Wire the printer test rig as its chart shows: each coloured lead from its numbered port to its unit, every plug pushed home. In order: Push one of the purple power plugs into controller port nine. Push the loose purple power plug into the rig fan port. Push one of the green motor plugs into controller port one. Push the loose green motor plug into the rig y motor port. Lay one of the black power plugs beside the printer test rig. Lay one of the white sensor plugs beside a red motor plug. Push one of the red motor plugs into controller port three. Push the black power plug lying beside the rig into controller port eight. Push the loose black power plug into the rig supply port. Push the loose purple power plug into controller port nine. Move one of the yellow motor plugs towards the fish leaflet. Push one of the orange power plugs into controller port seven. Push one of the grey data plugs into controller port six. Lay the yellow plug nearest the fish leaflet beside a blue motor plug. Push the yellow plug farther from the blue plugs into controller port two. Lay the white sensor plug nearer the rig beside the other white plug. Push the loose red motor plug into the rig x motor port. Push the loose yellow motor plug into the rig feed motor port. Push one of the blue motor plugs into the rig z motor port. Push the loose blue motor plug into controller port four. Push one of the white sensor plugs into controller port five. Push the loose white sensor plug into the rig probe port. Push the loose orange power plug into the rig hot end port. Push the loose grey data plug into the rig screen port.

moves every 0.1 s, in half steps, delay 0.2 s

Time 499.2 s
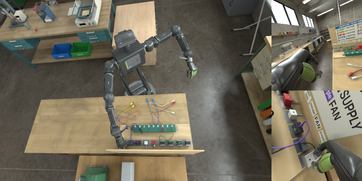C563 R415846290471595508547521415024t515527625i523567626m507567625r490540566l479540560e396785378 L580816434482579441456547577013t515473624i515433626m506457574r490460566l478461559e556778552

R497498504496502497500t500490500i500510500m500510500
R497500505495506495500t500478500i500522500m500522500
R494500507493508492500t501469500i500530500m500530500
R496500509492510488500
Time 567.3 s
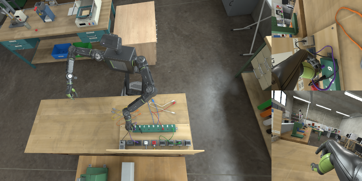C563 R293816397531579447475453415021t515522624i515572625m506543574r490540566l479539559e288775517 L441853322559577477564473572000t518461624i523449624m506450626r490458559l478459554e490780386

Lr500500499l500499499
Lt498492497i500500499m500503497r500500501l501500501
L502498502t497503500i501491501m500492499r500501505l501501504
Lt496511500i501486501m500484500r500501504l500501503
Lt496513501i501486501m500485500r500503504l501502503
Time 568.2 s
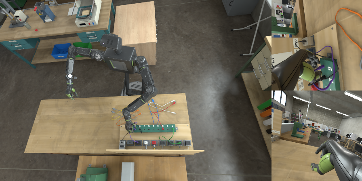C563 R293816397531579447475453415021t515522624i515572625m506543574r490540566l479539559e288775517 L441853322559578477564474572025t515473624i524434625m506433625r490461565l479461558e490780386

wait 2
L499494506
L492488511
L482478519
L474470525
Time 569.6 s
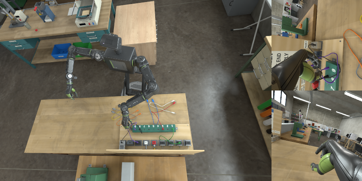C563 R293816397531579447475453415021t515522624i515572625m506543574r490540566l479539559e288775517 L435835329544588483560485578024t515473624i524433625m506434625r490460566l479461559e495772388

L550470515501488537500
L554476517501488537500
L556480518499490536500
L554480517499490536500
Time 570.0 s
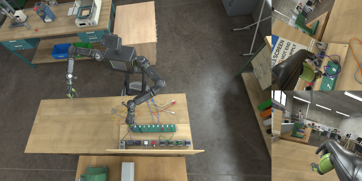C563 R293816397532579447475453415021t515522624i515572625m506543574r490540566l479539559e288775517 L442828331520597487554500584024t515473624i524433625m506434625r490460566l479461559e510773395

L556482518497492536500
L554482517496492538500
L554482517496494538500
L553482519494496538500
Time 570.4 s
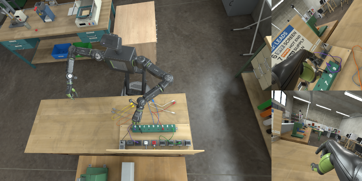C563 R293816397531579447475453415021t515522624i515572625m506543574r490540566l479539559e288775517 L454824335491598485545518588024t515473624i524433625m506434625r490460566l479461559e530777412

L553482519492496537500
L553484519492498537500
L553484519490500537500
L553484519491500535500
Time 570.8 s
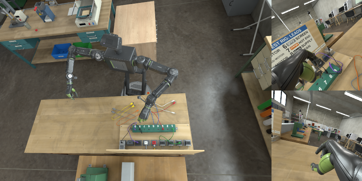C563 R293816397531579447475453415021t515522624i515572625m506543574r490540566l479539559e288775517 L464820339465591479535533588024t515473624i524433625m506434625r490460566l479461559e540779427

L549484518492500529500
L546484516493502523500
L531488510495502513500
hold
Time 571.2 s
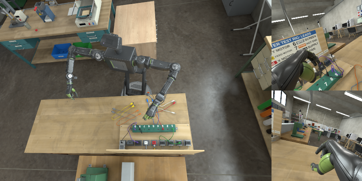C563 R293816397531579447475453415021t515522624i515572625m506543574r490540566l479539559e288775517 L474816342446580474527545585024t515473624i524433625m506434625r490460566l479461559e545779439

hold
L498498502500500500500
hold
hold
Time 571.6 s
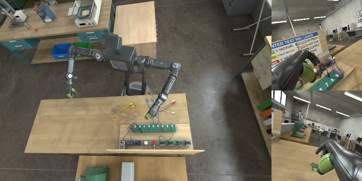C563 R293816397531579447475453415021t515522624i515572625m506543574r490540566l479539559e288775517 L475816342444579474526547585024t515473624i524433625m506434625r490460566l479461559e545779441

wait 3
L498500502
hold
L500498502
hold
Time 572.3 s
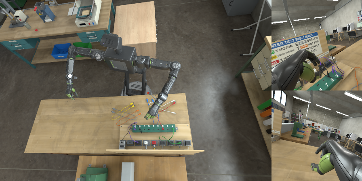C563 R293816397531579447475453415021t515522624i515572625m506543574r490540566l479539559e288775517 L475816342444579473526547585024t515473624i524433625m506434625r490460566l479461559e545779441

hold
B500502503
B499509514
B498520532
R508494500500500500500 B497530548
R515492499 B496536559
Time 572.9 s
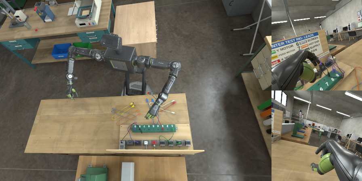C563 R296816394533579448477453415021t515522624i515572625m506543574r490540566l479539559e291775510 L480815344446579472524547585024t515473624i524433625m506434625r490460566l479461559e551779445

B495538562
B495536558
B496529546
B498519530
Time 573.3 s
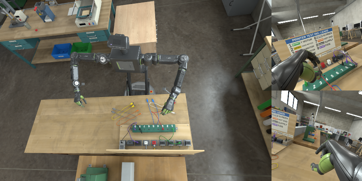C563 R332816371541579455492454412021t515522624i515572625m506543574r490540566l479539559e304775485 L522816354451579463508547588024t515473624i524433625m506434625r490460566l479461559e572779467

B499508513
hold
hold
hold
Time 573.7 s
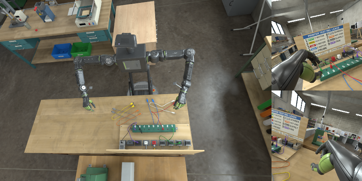C563 R348815364545579458499454411021t515522624i515572625m506543574r490540566l479539559e310775478 L539816361453578459502547588024t515473624i524433625m506434625r490460566l479461559e578779475

hold
hold
hold
hold
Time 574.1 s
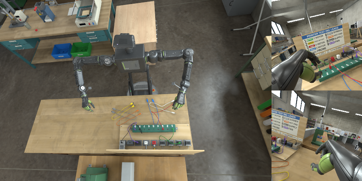C563 R347816364545579458499453411021t515522624i515572625m506543574r490540566l479539559e310775478 L537816361454579459502547588024t515473624i524433625m506434625r490460566l479461559e578779475

hold
R502500502t500501500i499499500
R517506506502496498500t500504500i499495500
R539514510507490497500t500504500i500495500
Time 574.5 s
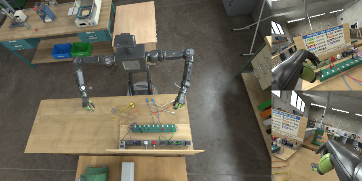C563 R347816364545579458499453411021t515522624i515572625m506543574r490540566l479539559e310775478 L537816361454579459502547588024t515473624i524433625m506434625r490460566l479461559e578779475

R562526515511486496500t500504500i500494500
R580532519511484494500t500503500
R588538520514482493500i500496499
R590536521514480493500t500507499i501492498m500500498r500501498l500500498
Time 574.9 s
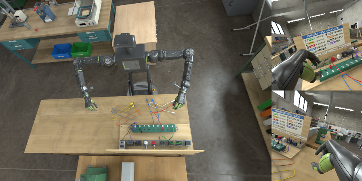C563 R355819366549580464504458410014t515526624i515567626m506543574r490540566l479539559e310777476 L537816361454579459502547588024t515473624i524433625m506434625r490460566l479461559e578779475

R588536520515480495500t500501500i500498500m500501500r501500500l500499500
R588536520515482495500t501505499i501495499m500500499r500500499l500500499
R588536520515482495500t500498501i499504501m500500501r500500501l501500501
R589538523515482495500
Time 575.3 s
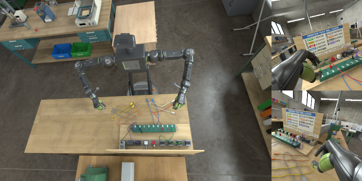C563 R376829371557581483516468407007t515530624i516561625m506544573r490540565l478539559e311787468 L537816361454579459502547588024t515473624i524433625m506434625r490460566l479461559e578779475

R588538520515482497500i499505501r500500501
R588536520515482497500t500499500
R588536520515482497500e527546446
R588536520515482497500e532544445
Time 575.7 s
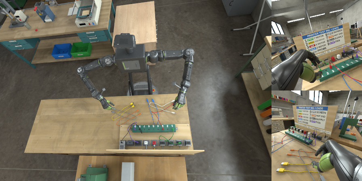C563 R393836376560580497526477406010t515529625i515564625m506544574r490540566l479539559e313796461 L537816361454579459502547588024t515473624i524433625m506434625r490460566l479461559e578779475

R588538520517482497500e536546444
R588538520517482497500
R586540520516482499500
R580544519515484499500
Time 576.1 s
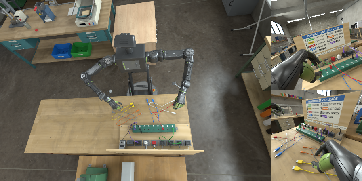C563 R413845380561578515539488409010t515529624i515565625m506544574r490540566l479539559e320806449 L537816361454579459502547588024t515473624i524433625m506434625r490460566l479461559e578779475

R554548513512486500500
R525548507510490500500
R505530503
hold
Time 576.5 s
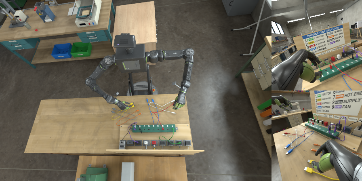C563 R430856384558575533551499414010t515529624i515565625m506544574r490540566l479539559e331817438 L538816361454579459502547588024t515473624i524433625m506434625r490460566l479461559e578779475

hold
hold
hold
hold
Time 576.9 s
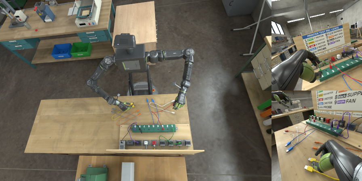C563 R430859385558574534551500414010t515529624i515565625m506544574r490540566l479539559e332818438 L537816361454579459502547588024t515473624i524433625m506434625r490460566l479461559e578779475

R496498501
R494498501
hold
hold
hold
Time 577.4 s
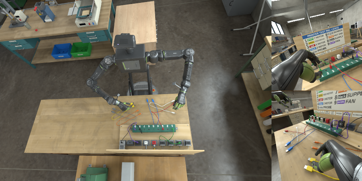C563 R430858384558574534551500414010t515529624i515565625m506544574r490540566l479539559e332817439 L538816361454579459502547588024t515473624i524433625m506434625r490460566l479461559e578779475

R516516501
R532534503
R526538503
R510532502
R500526502500502500500
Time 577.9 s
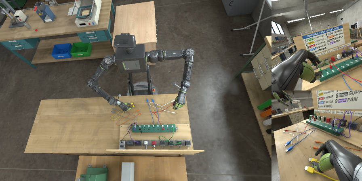C563 R433862384558574535551500414010t515529624i515565625m506544574r490540566l479539559e334820437 L538816361454579459502547588024t515473624i524433625m506434625r490460566l479461559e578779475

R497518504
R498508502
hold
hold
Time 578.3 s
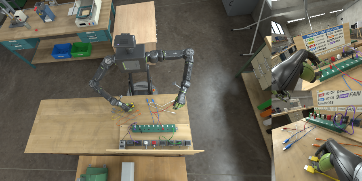C563 R434868384558574534551500414010t516529624i515565625m506544574r490540566l479539559e336823438 L538816361454579459502547588024t515473624i524433625m506434625r490460566l479461559e578779475

Rt499500500
Rt499505500i500495500
R498502502
R498504502t499506500i500495500
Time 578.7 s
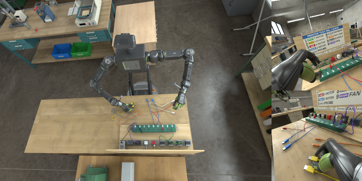C563 R434868384558574534551500414010t516528624i515564625m506544574r490540566l479539559e336823438 L538816361454579459502547588024t515473624i524433625m506434625r490460566l479461559e578779475

Rt499505500i501494500
Rt499502499i500498499
Rt499508497i501492497m500500499r500500499l500500499
Rt500514495i502486495m500500497r500500497l500500497
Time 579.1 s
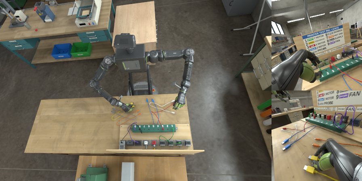C563 R435868384558574534551500414005t516532625i515561626m506544574r490540566l479539559e337823438 L538816361454579459502547588024t515473624i524433625m506434625r490460566l479461559e578779475

Rt500519494i503483494
Rt500517494m500500497r500500497l501500497
Rt500517494m500500497r500500497l501501498
Rm500500497l501501498
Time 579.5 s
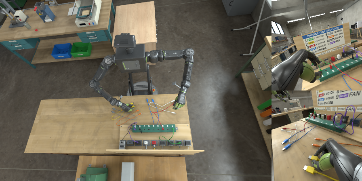C563 R435869384558574534551500414003t517533624i516559625m506544572r490540563l479539557e337823438 L538816361454579459502547588024t515473624i524433625m506434625r490460566l479461559e578779475

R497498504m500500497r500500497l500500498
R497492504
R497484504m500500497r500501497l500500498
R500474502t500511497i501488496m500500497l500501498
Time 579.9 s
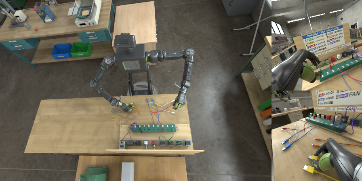C563 R434868384558574534551500414003t516534624i516559625m506544568r490540560l479540554e336823438 L538816361454579459502547588024t515473624i524433625m506434625r490460566l479461559e578779475

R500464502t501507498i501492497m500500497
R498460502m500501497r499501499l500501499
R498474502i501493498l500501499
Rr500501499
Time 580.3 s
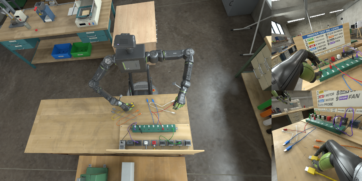C563 R435864384558574534551500414003t515533624i516559625m506544565r490541558l479541552e335821437 L538816361454579459502547588024t515473624i524433625m506434625r490460566l479461559e578779475

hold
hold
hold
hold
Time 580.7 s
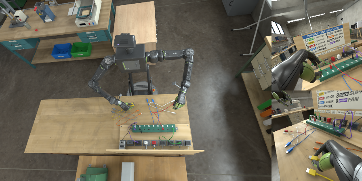C563 R434861384558574534551500414004t516533624i516560626m506545563r490542557l478542551e335820437 L538816361454579459502547588024t515473624i524433625m506434625r490460566l479461559e578779475

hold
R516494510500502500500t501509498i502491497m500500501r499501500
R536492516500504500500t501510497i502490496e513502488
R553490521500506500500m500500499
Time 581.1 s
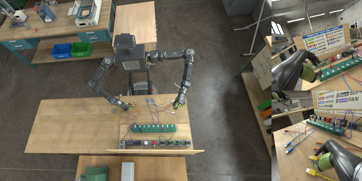C563 R435861384558574534550500414004t516533624i516560626m506545563r490542556l478542551e335820437 L538816361454579459502547588024t515473624i524433625m506434625r490460566l479461559e578779475

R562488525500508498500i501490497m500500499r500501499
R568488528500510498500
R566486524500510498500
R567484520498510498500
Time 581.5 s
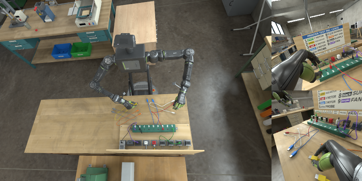C563 R445859388559574532547500412004t516533624i516559625m507545563r490543556l478542551e339823434 L538816361454579459502547588024t515473624i524433625m506434625r490460566l479461559e578779475

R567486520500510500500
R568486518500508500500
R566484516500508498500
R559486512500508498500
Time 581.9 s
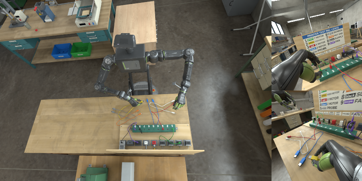C563 R460857392562573528540500408004t516533624i516560625m507545563r490543556l478542551e350831433 L538816361454579459502547588024t515473624i524433625m506434625r490460566l479461559e578779475

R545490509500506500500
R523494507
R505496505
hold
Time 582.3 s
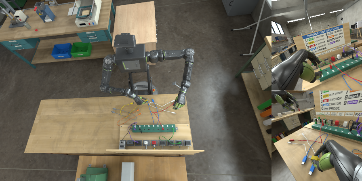C563 R473854395564573525535500406004t516533624i516560625m507545563r490543556l478542551e362837432 L538816361454579459502547588024t515473624i524433625m506434625r490460566l479461559e578779475

hold
hold
R512486513496498507500
R527472526492494517500
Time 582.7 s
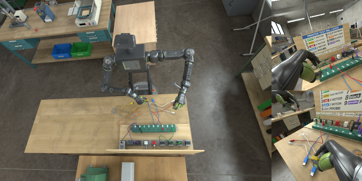C563 R474854395564573524535500406004t516533624i516560625m507545563r490543556l478542551e363838431 L538816361454579459502547588024t515473624i524433625m506434625r490460566l479461559e578779475

R542456542490492520500t501511497i502488496e560484455
R547450547492494521500t501510497i502489496e571482453
R532464533495496513500t501511497i502488496e551486470
Rt501513496i502486495e521494488
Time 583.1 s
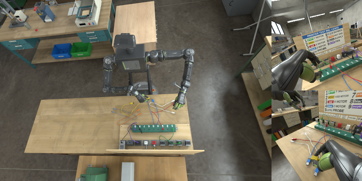C563 R479849400556580523538500408004t516533624i516560625m507545563r490543556l478542551e370836426 L538816361454579459502547588024t515473624i524433625m506434625r490460566l479461559e578779475

Rt502516495i503484494
Rt501510497i501490497
hold
Ri501490497
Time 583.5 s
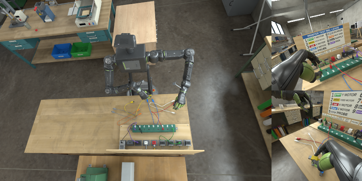C563 R483845404550583522540500408004t516533624i516559625m507545563r490543556l478542551e377835422 L538816361454579459502547588024t515473624i524433625m506434625r490460566l479461559e578779475

R502498502
R501498504
hold
hold
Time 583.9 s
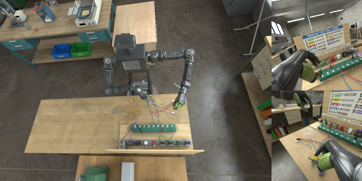C563 R483845404550583522540500408004t516533624i516560626m507545563r490543556l478542551e377835422 L538816361454579459502547588024t515473624i524433625m506434625r490460566l479461559e578779475

hold
hold
hold
hold
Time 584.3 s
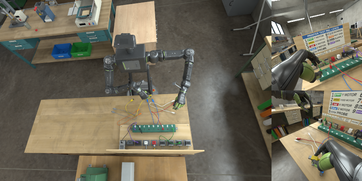C563 R483845404551583522540500408004t516533624i516560626m507545563r490543556l478542551e377835422 L538816361454579459502547588024t515473624i524433625m506434625r490460566l479461559e578779475

hold
hold
hold
hold
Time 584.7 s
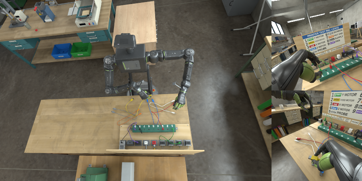C563 R483845404550583522540500408004t516533624i516560626m507545563r490543556l478542551e377835422 L538816361454579459502547588024t515473624i524433625m506434625r490460566l479461559e578779475

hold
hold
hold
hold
